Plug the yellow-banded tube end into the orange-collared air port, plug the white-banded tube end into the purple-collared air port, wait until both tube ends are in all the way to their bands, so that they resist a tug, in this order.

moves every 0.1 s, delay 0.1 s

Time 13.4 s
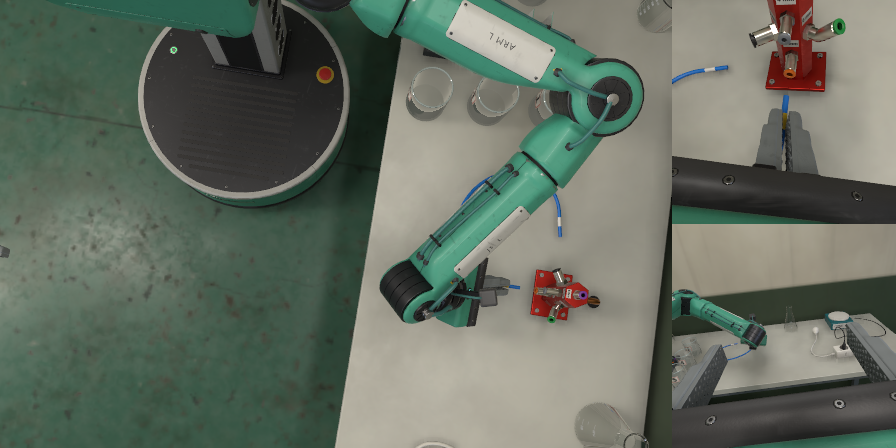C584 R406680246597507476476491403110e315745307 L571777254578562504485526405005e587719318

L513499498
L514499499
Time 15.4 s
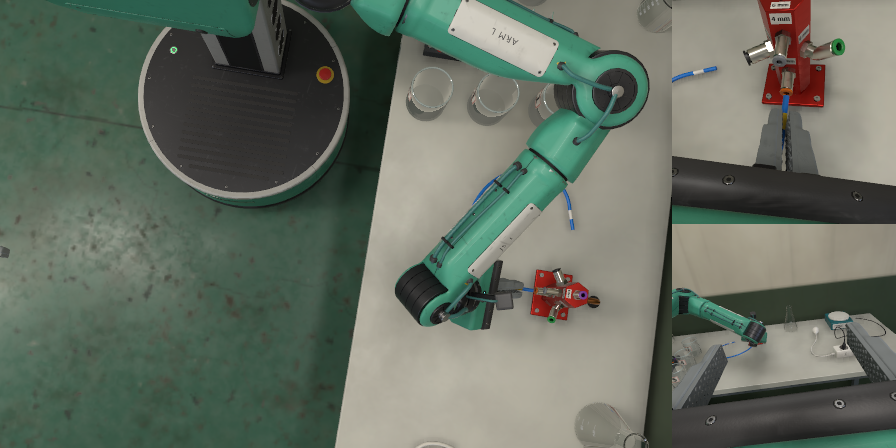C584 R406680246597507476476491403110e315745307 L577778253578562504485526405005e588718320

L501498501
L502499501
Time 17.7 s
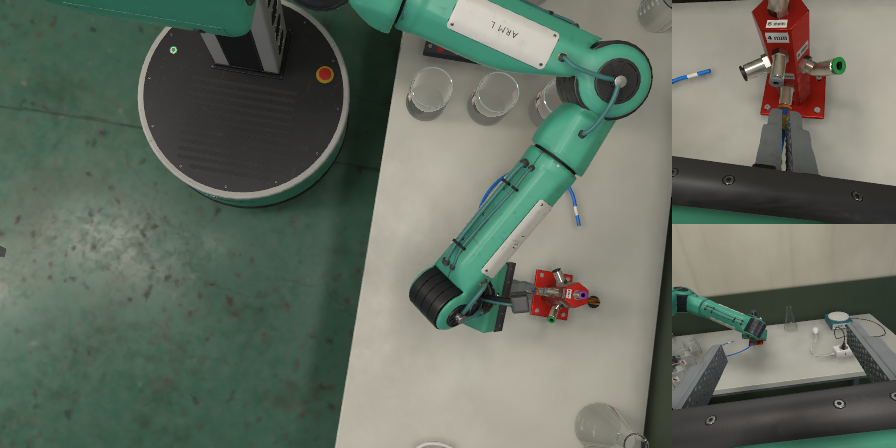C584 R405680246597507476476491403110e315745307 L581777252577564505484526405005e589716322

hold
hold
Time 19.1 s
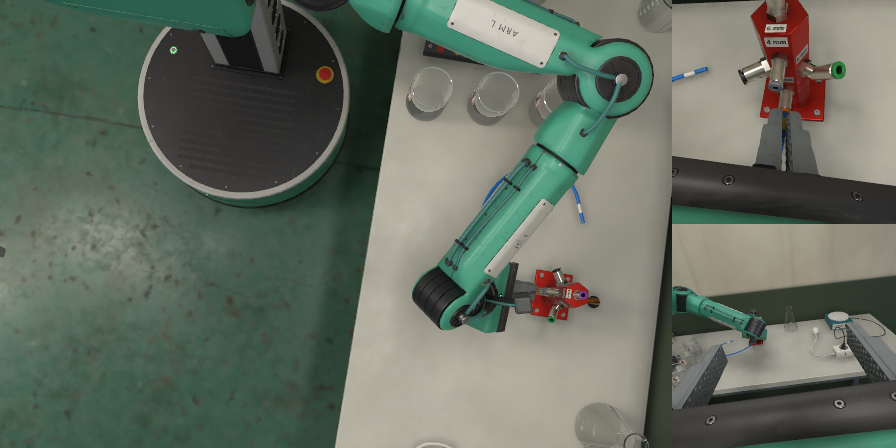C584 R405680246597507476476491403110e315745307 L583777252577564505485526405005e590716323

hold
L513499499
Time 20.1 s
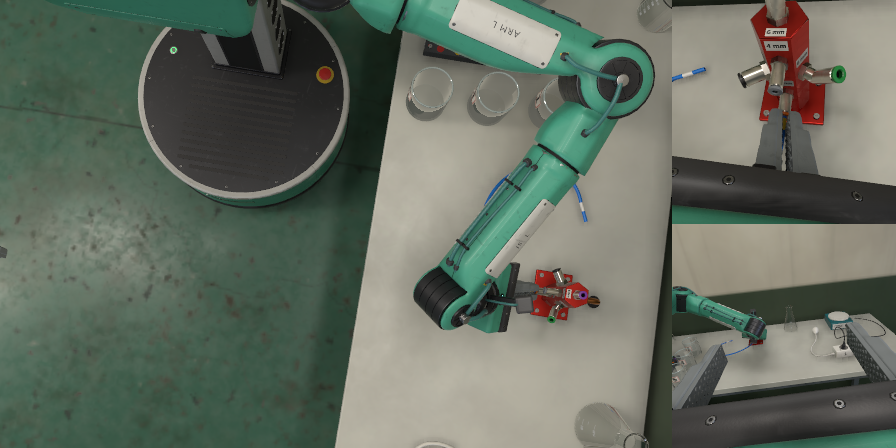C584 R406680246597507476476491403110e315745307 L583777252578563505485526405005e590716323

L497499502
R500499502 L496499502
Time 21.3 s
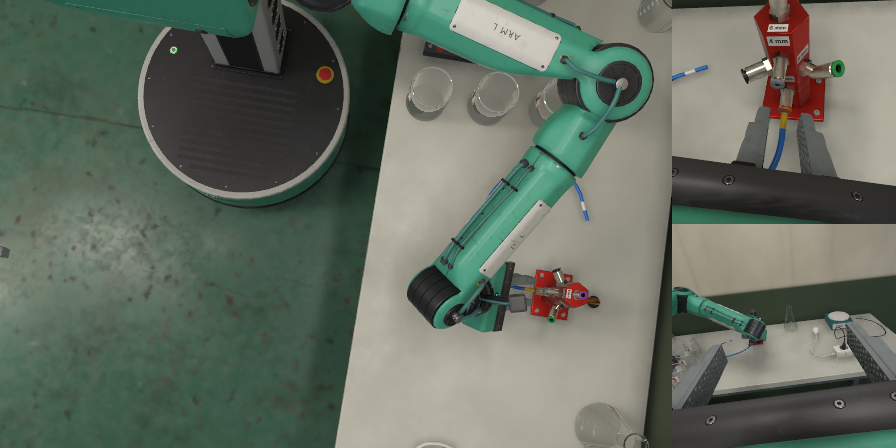C584 R406680246597507476476491403110e315745307 L580775252578562505485526405026e589716322

L509479516
L522481527499501500500
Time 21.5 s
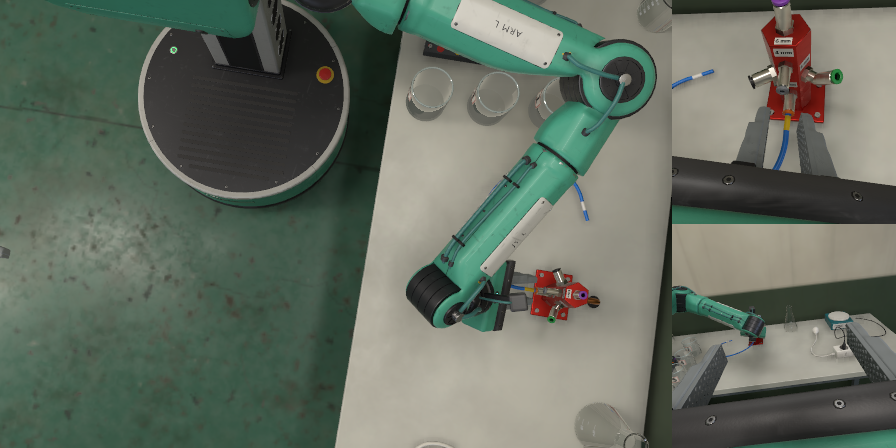C584 R406680246597507476476491403110e315745307 L582770255578562505485526405026e591713325

L531482533499504501500
R499499502 L538482532500508502500
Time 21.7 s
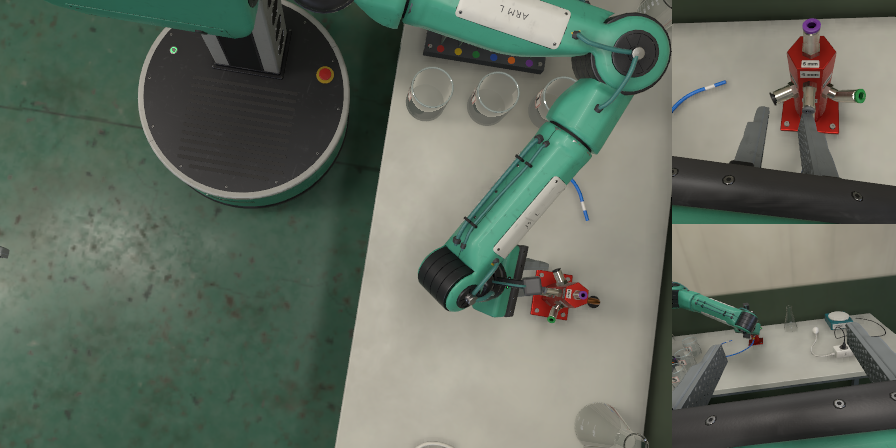C584 R405681246597507476476491403110e315745308 L586768260577564501480526405026e594707334

L541483529499512503500
L529491523499516505500
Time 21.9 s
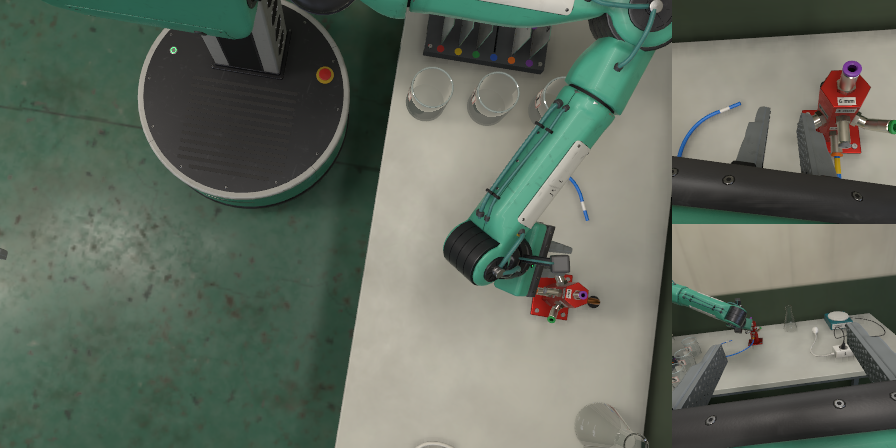C584 R407680246597507476477491403110e315745307 L596764268576565494471525407026e596697347

L521494515500517506500e499471545
L515496511500517506500e496476540
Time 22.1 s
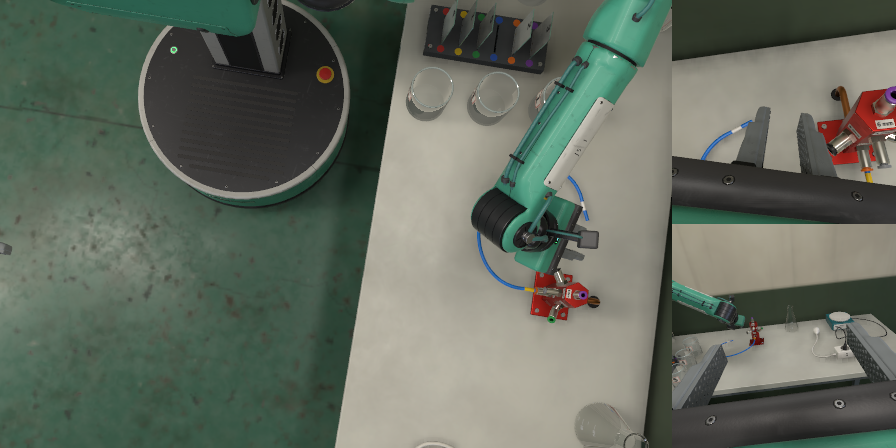C584 R406680247597507476476491403110e315745308 L601763271571568484458523412026e596690358

R498500500 L514498511499518506500e494477541
L514500514499518506500e491476537
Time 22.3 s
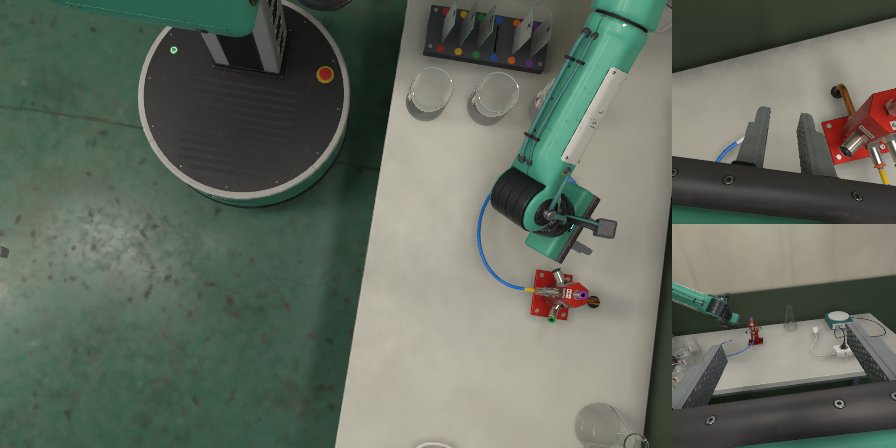C584 R406681246597507476476491403110e315745308 L604763273565571475446521419026e594685367

L513501515500517506500e491477536
L510503515500518506500
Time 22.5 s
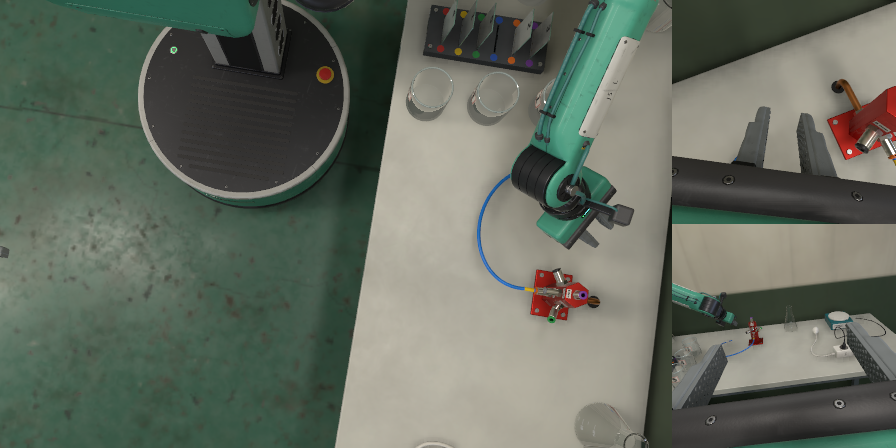C584 R406680246597507476476491403110e315745307 L607763276558574466435518427026e592679375

L508505514499518506500
L506508515499518506500
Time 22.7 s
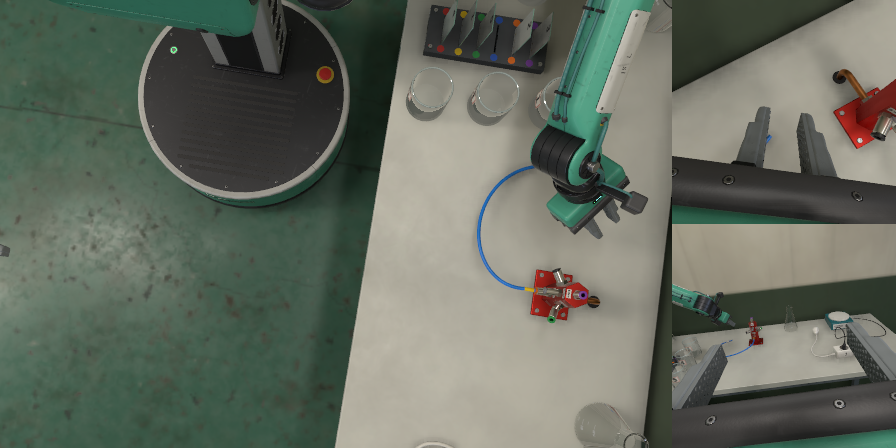C584 R406680246597507476476491403110e315745308 L609764279550576459424515436026e589675381

L503511515500518506500
R499499501 L500513514500518507500
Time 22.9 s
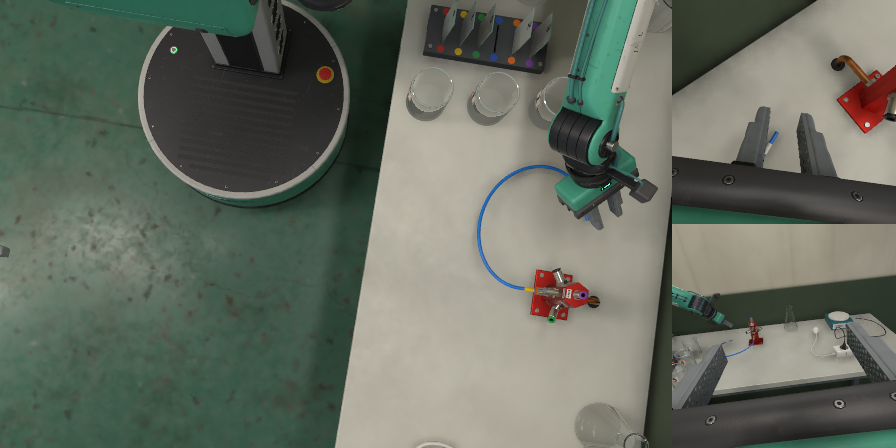C584 R406680246597507476476491403110e315745308 L610767282540578452416511447026e587671384

L499516514500518507500
L499519515499516506500
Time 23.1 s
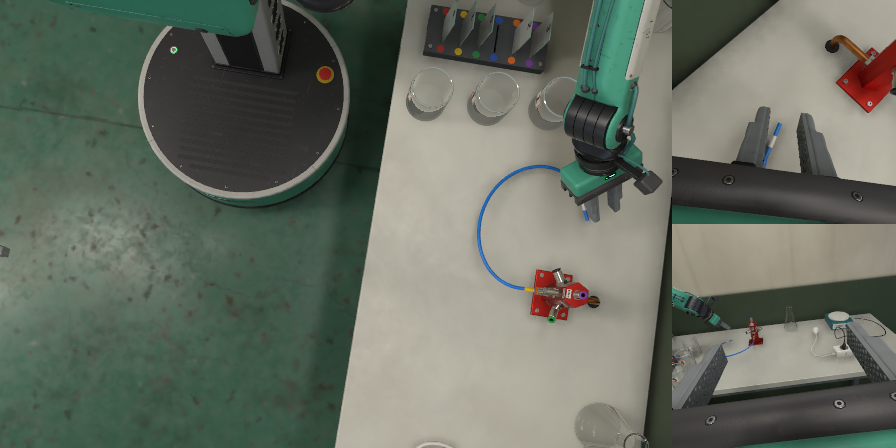C584 R406680246597507476476491403110e315745308 L610771285529580448409507459026e586666383

L499523515499514505500
L499522513500512504500
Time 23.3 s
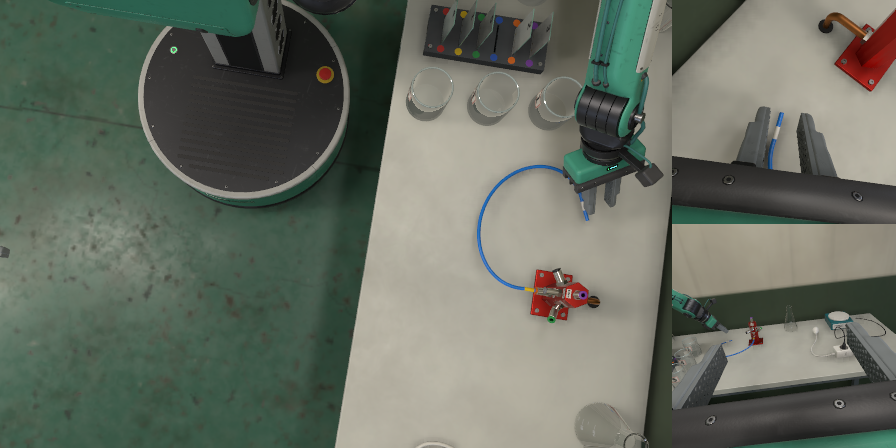C584 R406680246597507476476491403110e315745307 L610776288520580444405503470026e585664380

L499518510500508503500
L498511506500504501500
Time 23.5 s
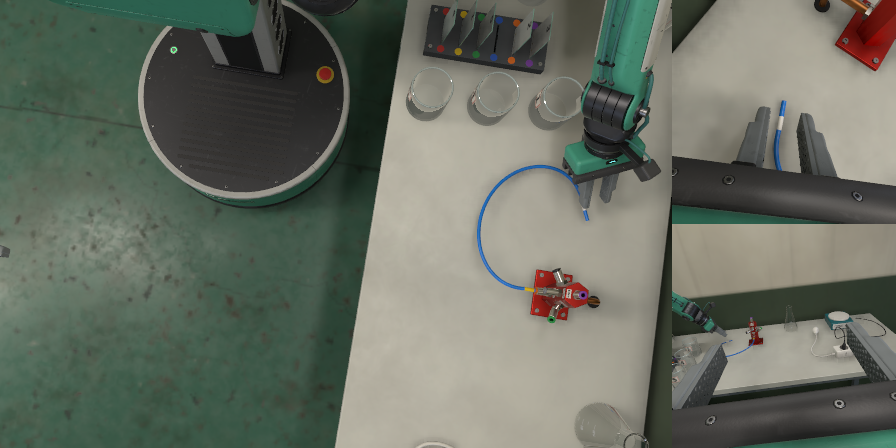C584 R406680246597507476476491403110e315745308 L610780290514581443403500476026e586663377

L499504504500502500500
L499499502
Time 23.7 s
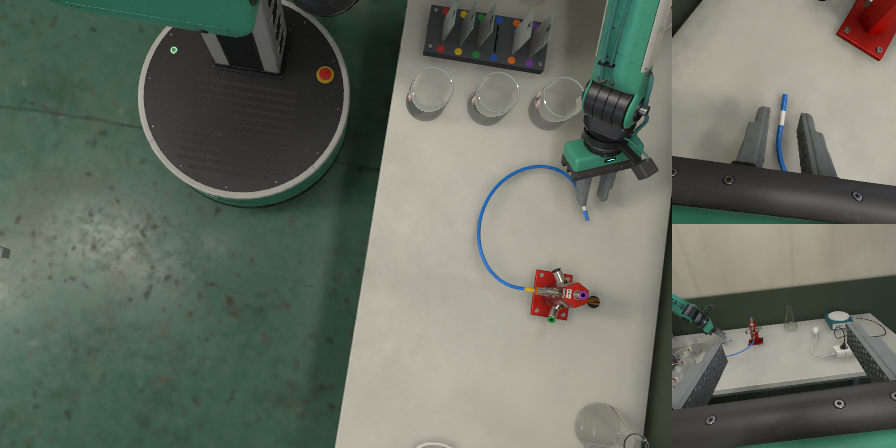C584 R406680246597507476476491403110e315745308 L610781291513581443403500478026e586664376

hold
hold
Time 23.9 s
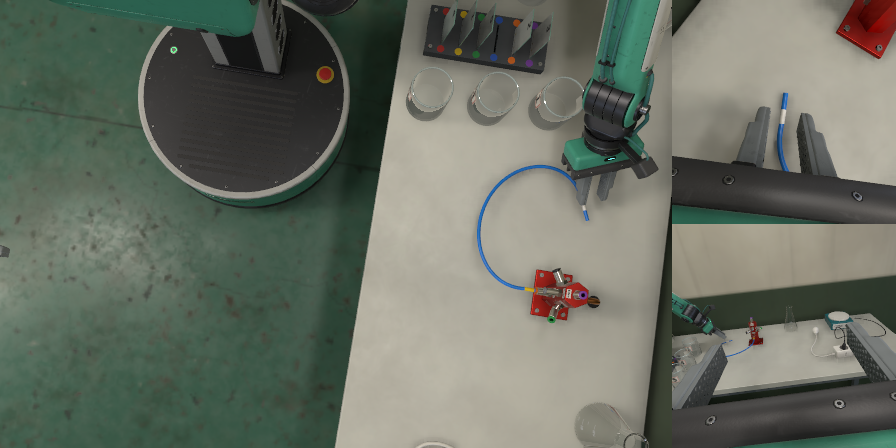C584 R406680246597507476476491403110e315745308 L610781291513581443402500478026e586664376

hold
L499508498
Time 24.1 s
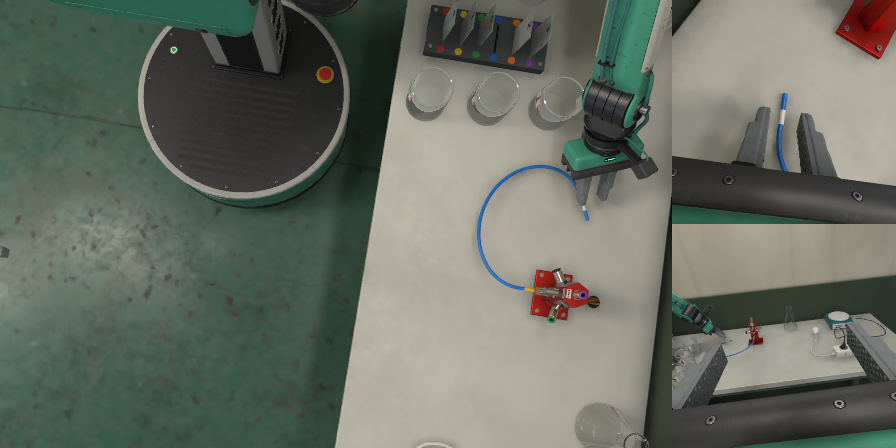C584 R406680246597507476476491403110e315745308 L610781291513581443402500478026e586664376

L499516496499499500500
L500517496
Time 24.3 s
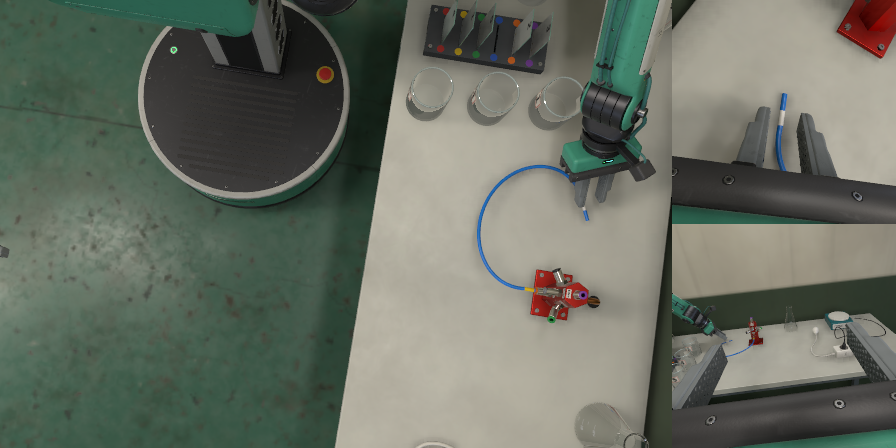C584 R406680246597507476476491403110e315745308 L610785290514581443403500477026e588669377

L500513498
L499508500500500500500
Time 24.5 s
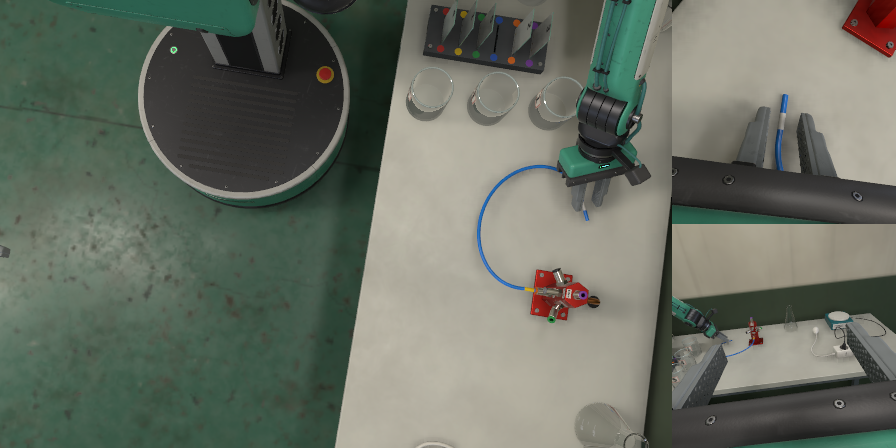C584 R406680246597507476476491403110e315745308 L610789289514581442403500477026e590673378

L499505500
hold
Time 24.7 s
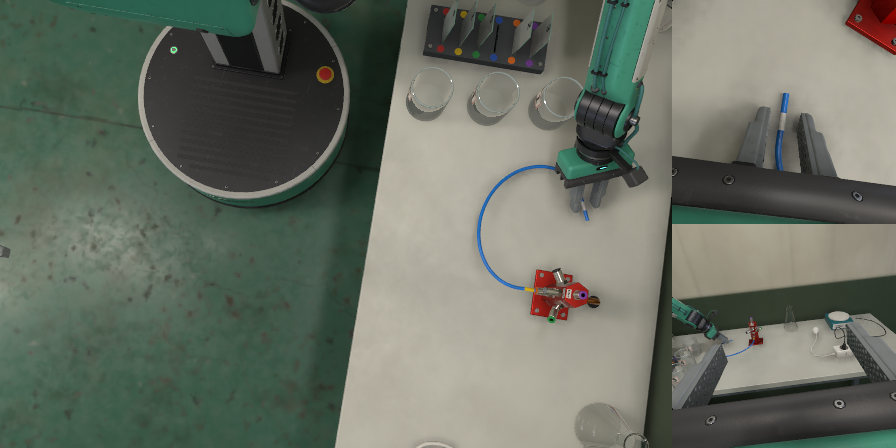C584 R406680246597507476476491403110e315745308 L610790289513581442403500477026e590675378

L499500501
hold
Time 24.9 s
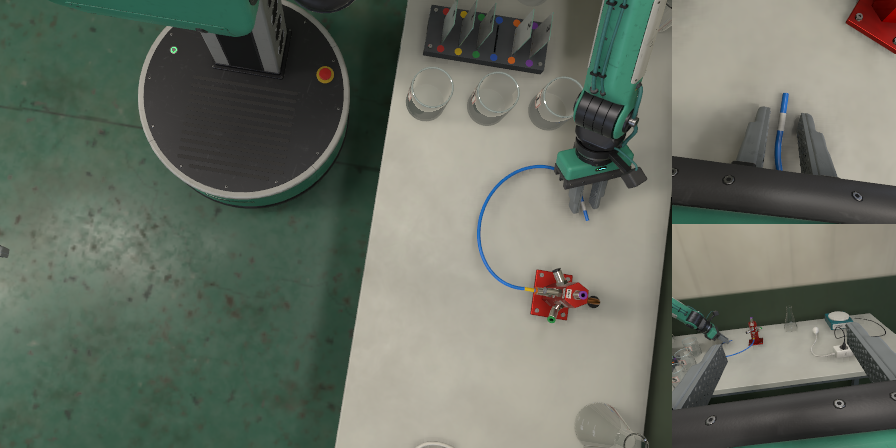C584 R406680246597507476476491403110e315745308 L610790289514581442403500477026e590675378

hold
L500499501500500500474
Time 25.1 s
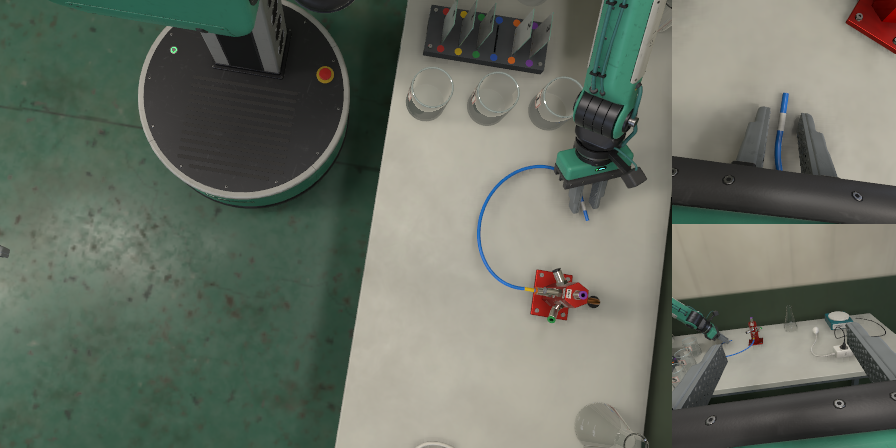C584 R406680246597507476476491403110e315745308 L610790289514581442403500477026e590675378

hold
hold
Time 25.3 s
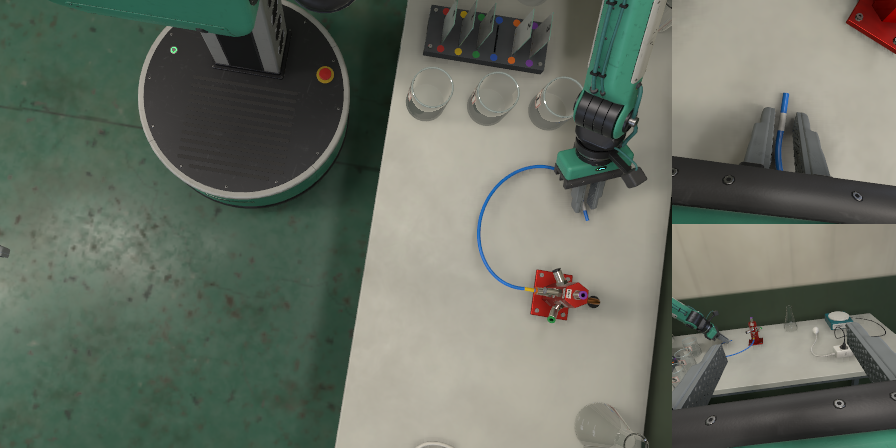C584 R406680246597507476476491403110e315745308 L610790289514581442403500477005e590675378

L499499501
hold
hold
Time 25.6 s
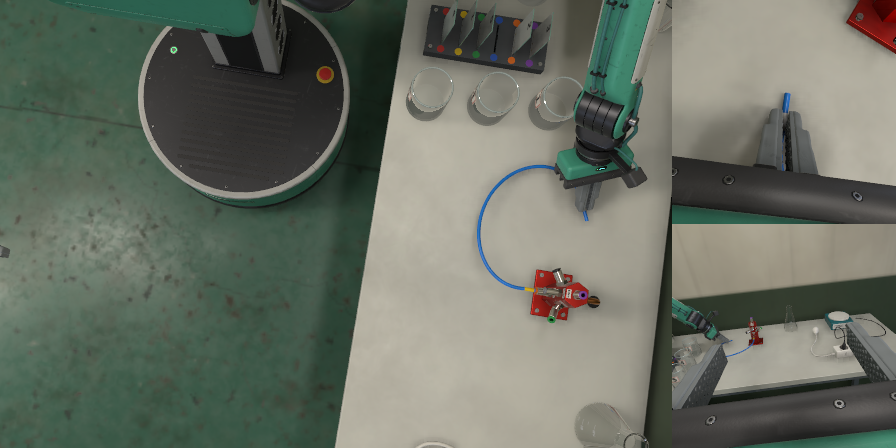C584 R406680246597507476476491403110e315745308 L610790289514581442403500477004e590675378

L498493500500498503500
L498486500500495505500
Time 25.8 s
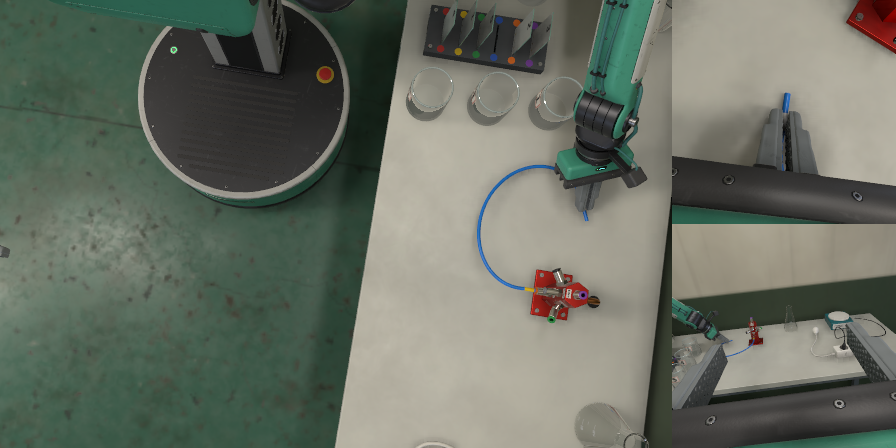C584 R406680246597507476476491403110e315745308 L610789289513581443403498476004e590673377

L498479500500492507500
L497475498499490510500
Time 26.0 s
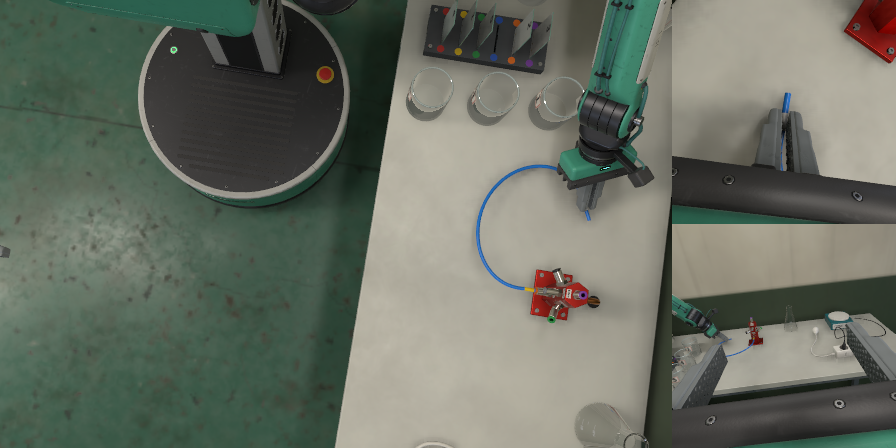C584 R406680246597507476476491403110e315745308 L610785288512582443405493470006e588667373

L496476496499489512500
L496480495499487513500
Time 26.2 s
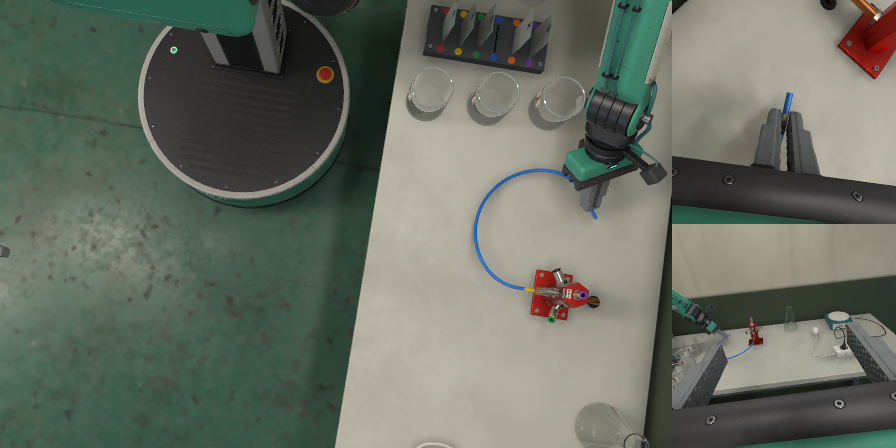C584 R406680246597507476476491403110e315745308 L609779287509582444409485462005e585657365

L497482495500487513500
L497482495500487513500
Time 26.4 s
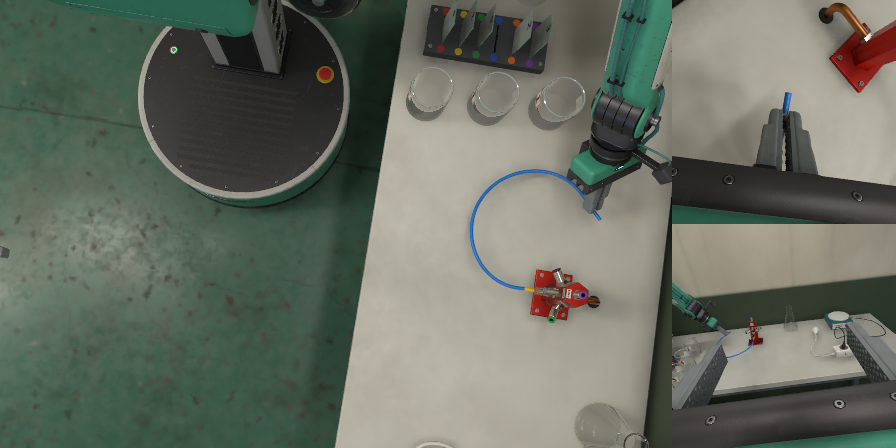C584 R406680246597507476476491403110e315745308 L608776286507583444415476454004e581651356

L496482494499487513500
L496482494499487513500
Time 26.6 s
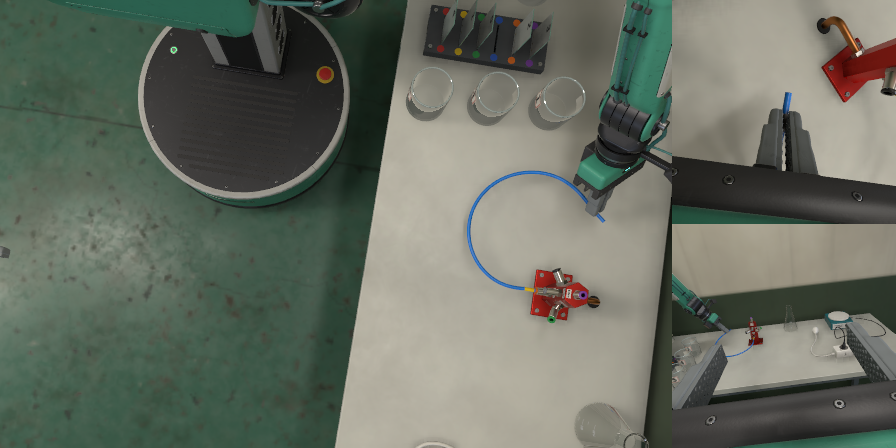C584 R406680246597507476476491403110e315745308 L607772284504583445423467445004e577645349

L497482494499487513500
L497482493499488512500
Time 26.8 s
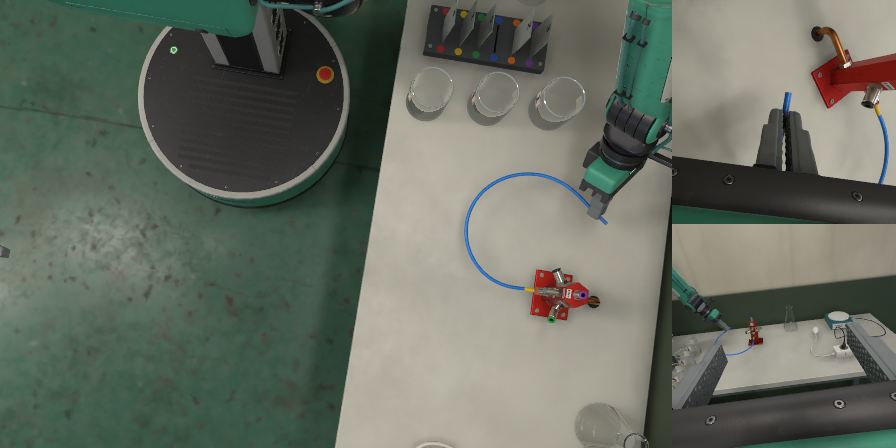C584 R406680246597507476476491403110e315745308 L606768282501583444432459438004e574642343

L497483492499488512500
L497483491500487513500
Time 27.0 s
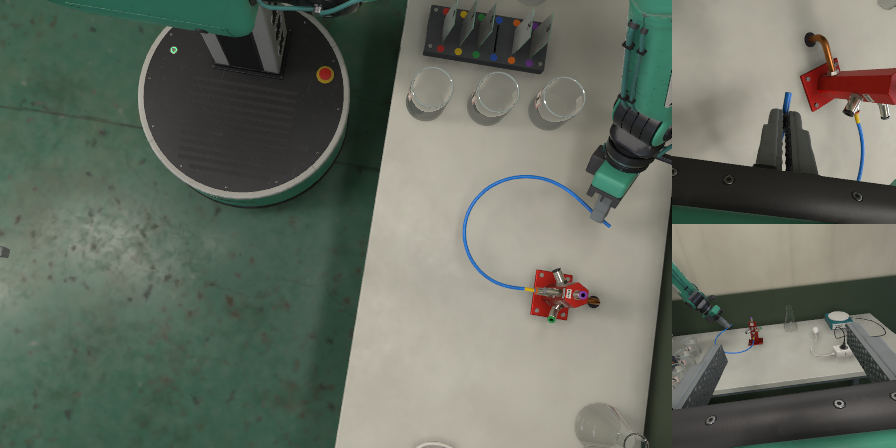C584 R406680246597507476476491403110e315745308 L606765280498583444442453433004e571639338

L497483491499487513500
L497484491499487513500
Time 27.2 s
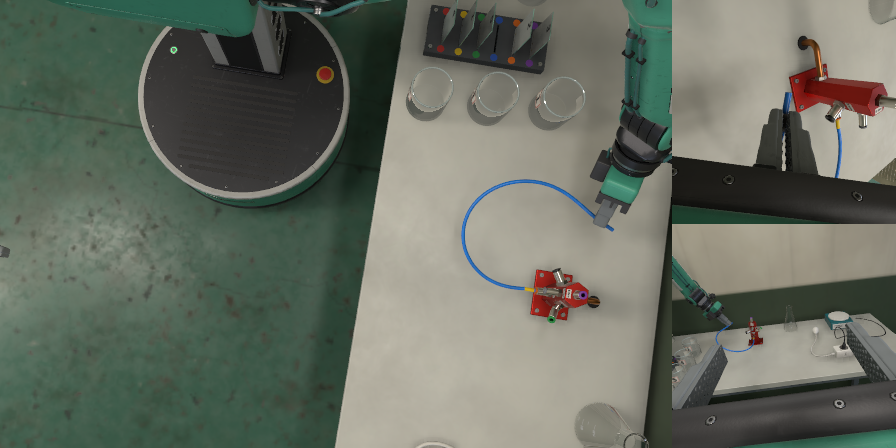C584 R406680246597507476476491403110e315745308 L605761277495582443454448428004e568637334

L497484490499487513500e487495481
L497484490499487513500
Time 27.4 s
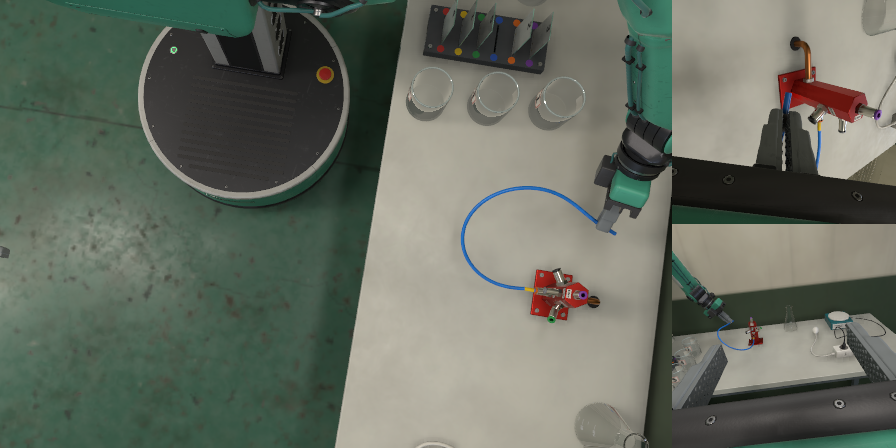C584 R406680246597507476476491403110e315745307 L605758275492581442468443424004e565636330

L496485490499487513500
L497485490499487513500
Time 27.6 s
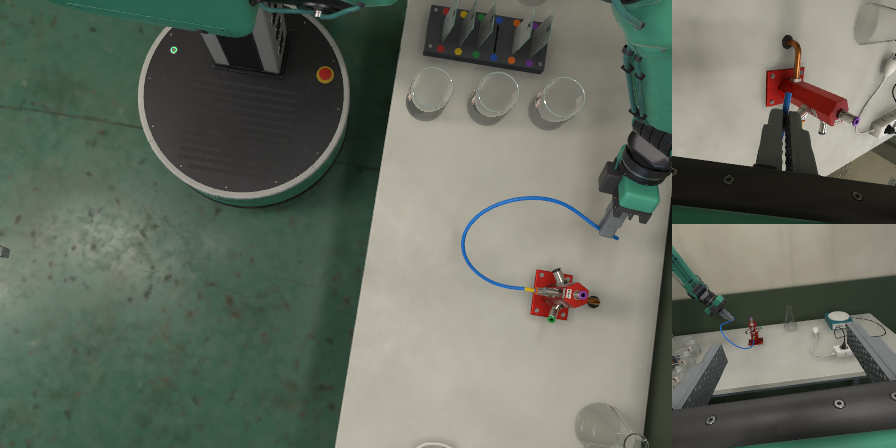C584 R406680246597507476476491403110e315745307 L604755272490580441481440422004e562635328

L498486490500488513500
L497487490500488513500
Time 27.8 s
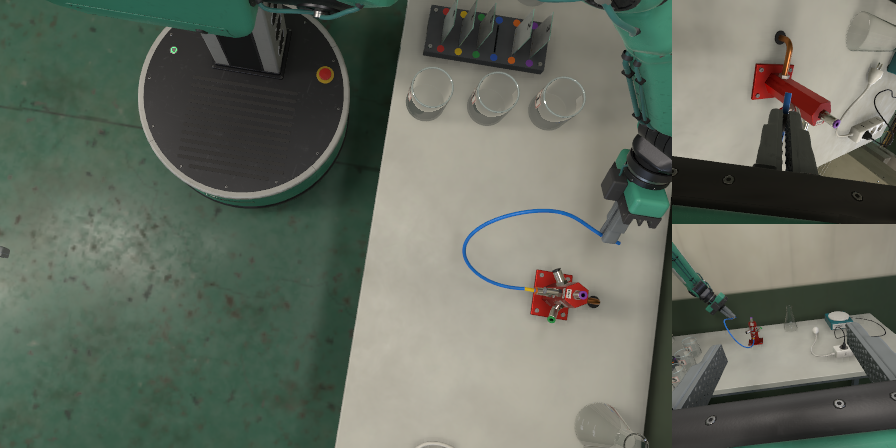C584 R406680246597507476476491403110e315745307 L603752270488579440495439421004e561634325

L497487489499487513500
L498487489499487513500
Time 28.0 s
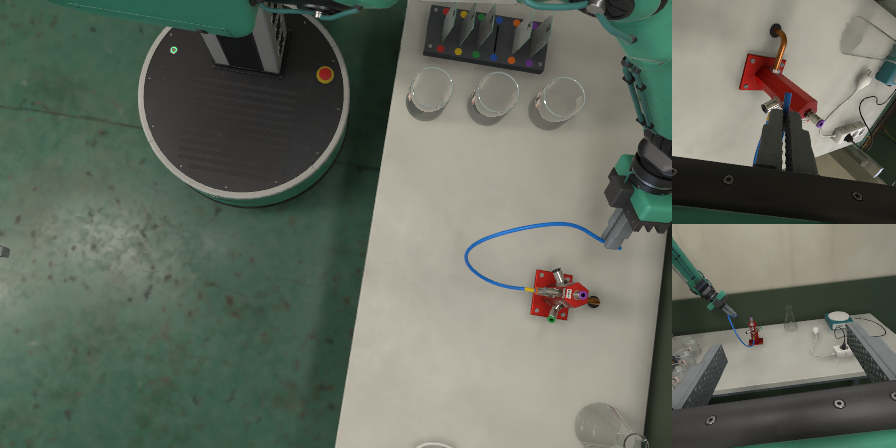C584 R406680246597507476476491403110e315745307 L603750267486578439509439421004e560634324

L498488490499487513500
L498489490499487513500e499499499
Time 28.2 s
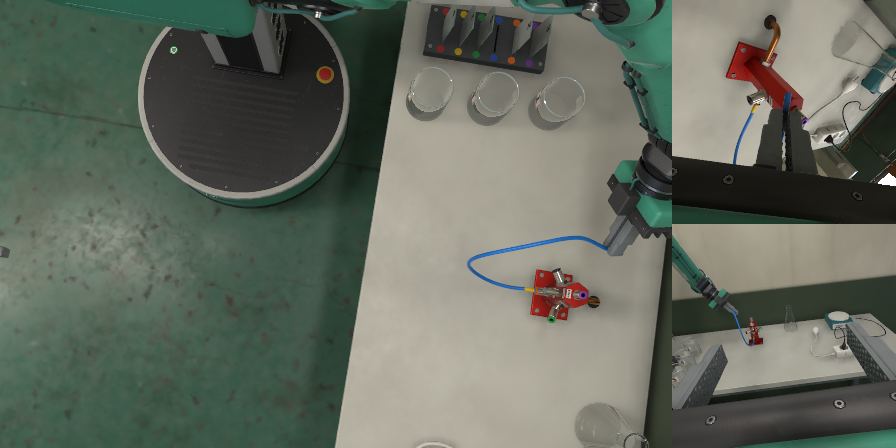C584 R406680246597507476476491403110e315745307 L602747265484576437523440423004e559634323

L498490490499487512500e503500505
L498490491499487513500e502500503
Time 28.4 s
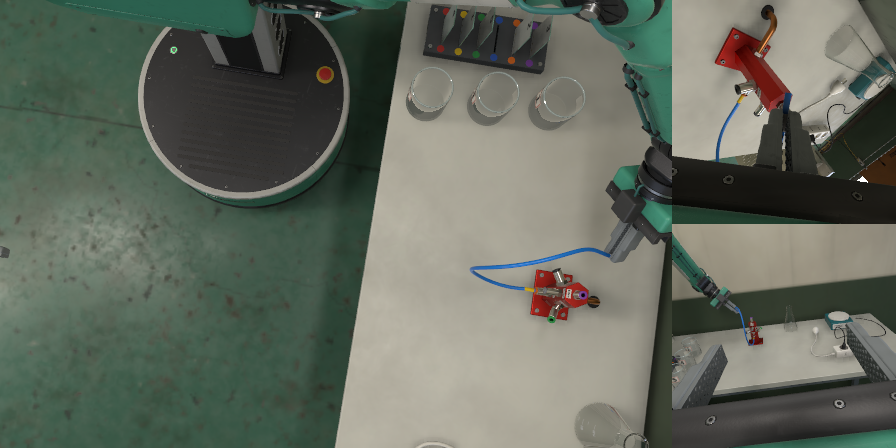C584 R406680246597507476476491403110e315745307 L602745262483574435536443426004e559633324

L498491491500487513500e502501502
L499492490500488513500e506501508
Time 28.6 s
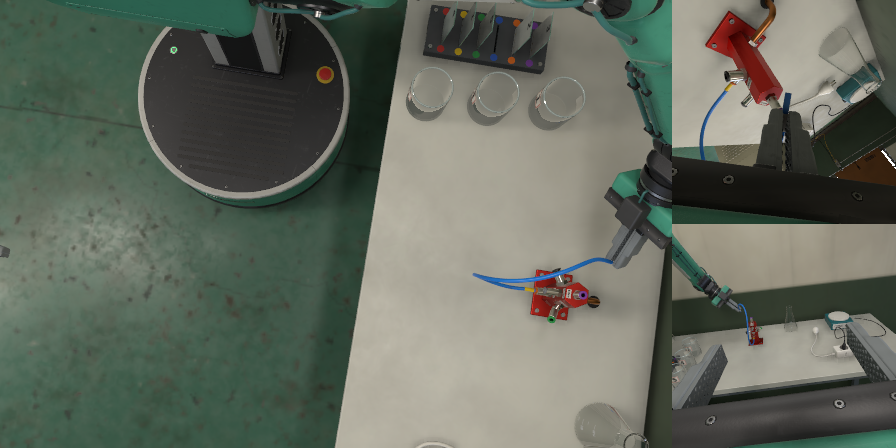C584 R406680246597507476476491403110e315745307 L602743260482572433549447431004e559633325

L499493491499488513500e506502507
L499493493499487513500
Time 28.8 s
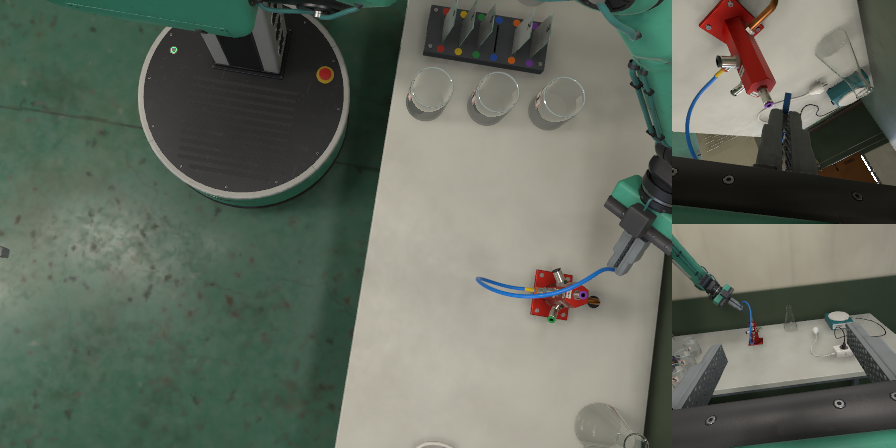C584 R406680246597507476476491403110e315745308 L602742258481570431560453436004e561634327

L499494493499487512500
L499494492499487512500
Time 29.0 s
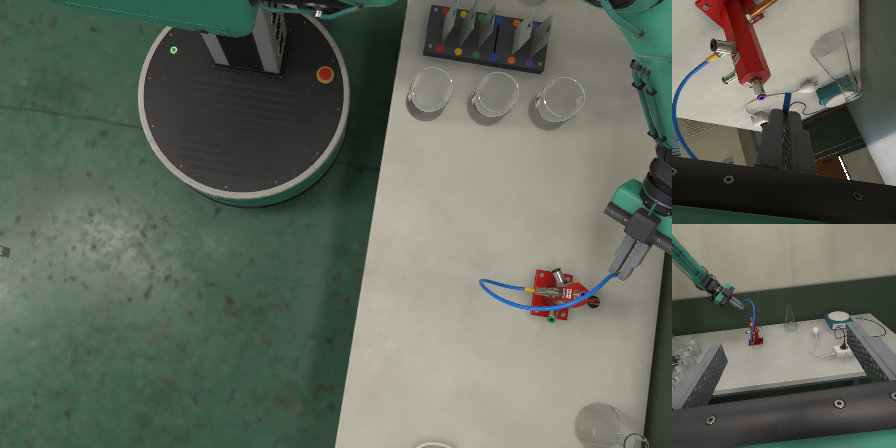C584 R406680246597507476476491403110e315745308 L602741256482568429571459443004e561634327

L500496493499487513500
L500497495499487513500
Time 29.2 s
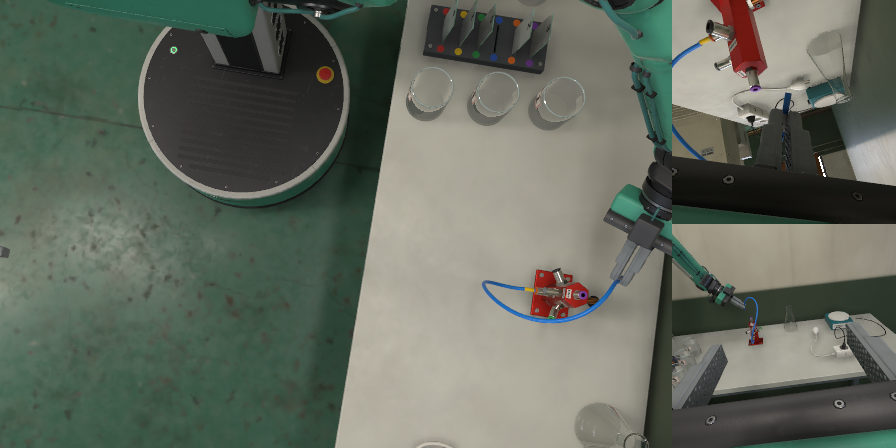C584 R406680246597507476476491403110e315745308 L602740254482565426580466451004e561634327

L500498495500488513500
L500498495500488513500e501503495
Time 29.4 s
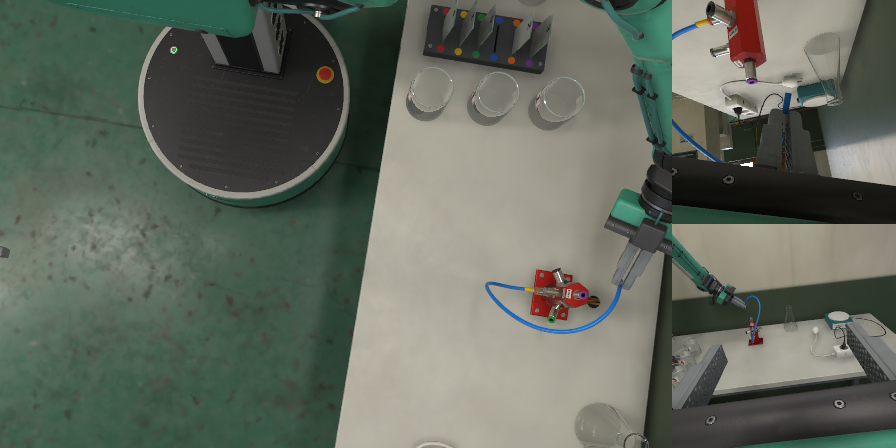C584 R406680246597507476476491403110e315745307 L602740252483564425587475459004e562635326

L500500496499487513500e502504496
L500502497499487512500
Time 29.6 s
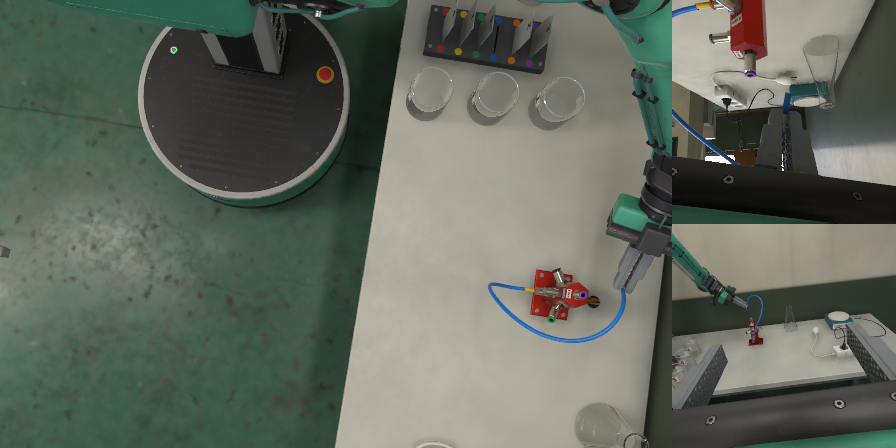C584 R406680246597507476476491403110e315745308 L602740251484562423593484468004e562635326

L501503498499489511500
L501503499499491510500
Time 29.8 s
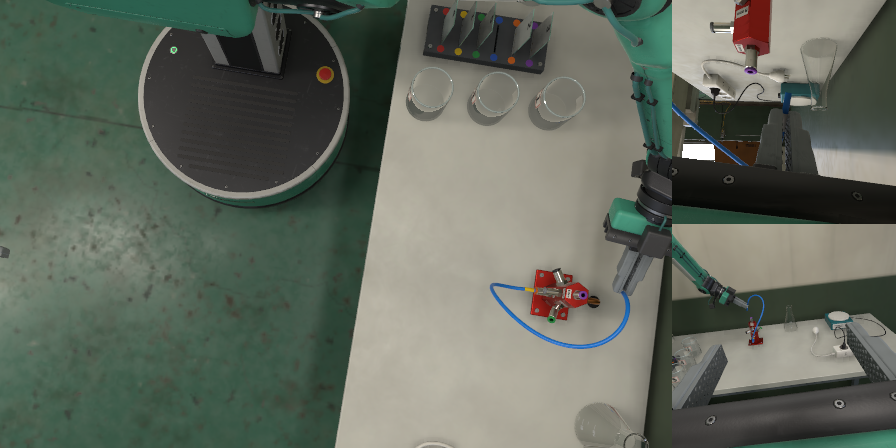C584 R406680246597507476476491403110e315745307 L603741250485560421597492476004e563636326

L500503499500493507500
L499502500500495504500
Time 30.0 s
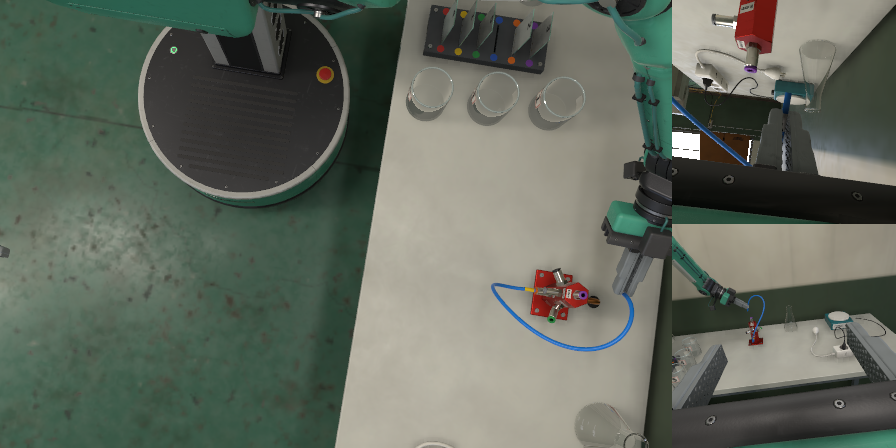C584 R406680246597507476476491403110e315745307 L603742250486559420598498481004e564637326

L499500501500497502500
L499499501500499501500
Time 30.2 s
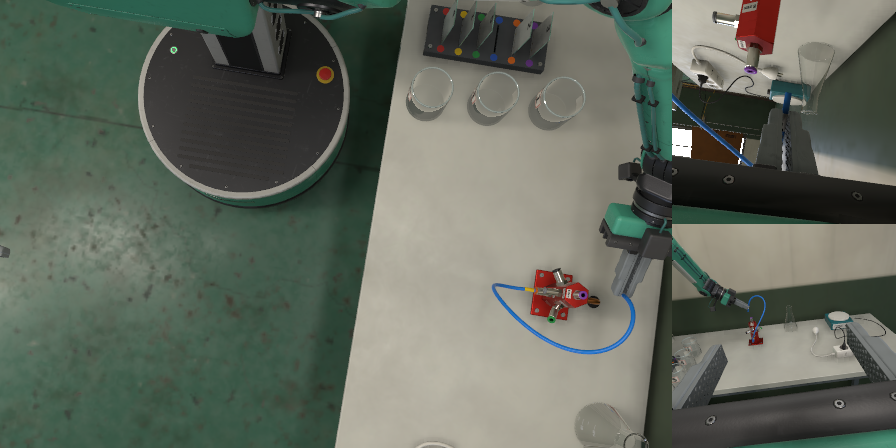C584 R406680246597507476476491403110e315745307 L603743250487559420599500484004e564637327

hold
hold
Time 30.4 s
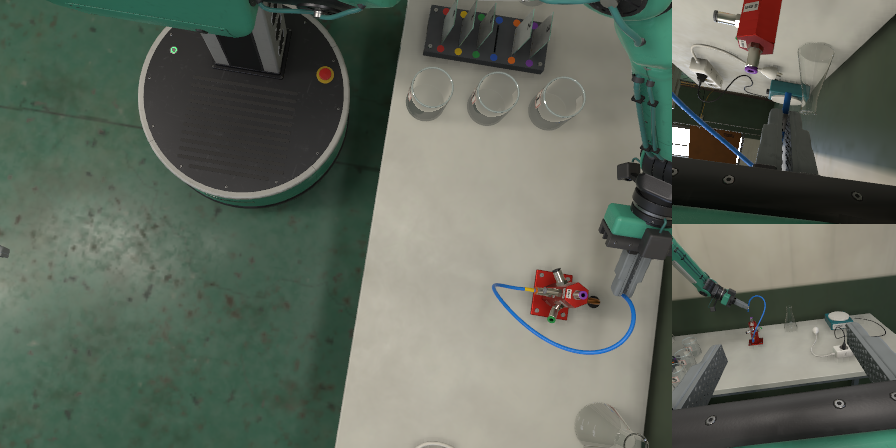C584 R406680246597507476476491403110e315745307 L603743250487559420599500484004e564637326

L496499501497498500500
L492500501495495500500
